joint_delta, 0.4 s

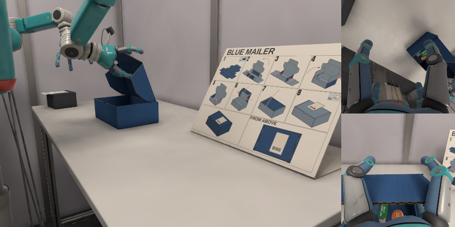R joints 103 24 -110 116 -155 94 88, 500 -45 215, 95 -1 -32, -24 -70 -67, 111, tips 0 -66 121, 66 0 121, 0 58 123, -57 0 123. L joints 49 80 -38 122 -78 79 55, 384 281 219, 7 -35 -94, 100 6 5, 126, tips 0 73 123, 73 0 123, 0 -73 123, -72 0 123. Torso joints 521. Base. Camera 74 -947 244, 54 82 -21, 83 -55 -2

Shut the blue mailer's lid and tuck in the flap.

R497473467486496498535515t500489500i513500500m500515500r485500500 L501499500499501501500500t500500500i500500500m500501500r501500500 T499 B500500500
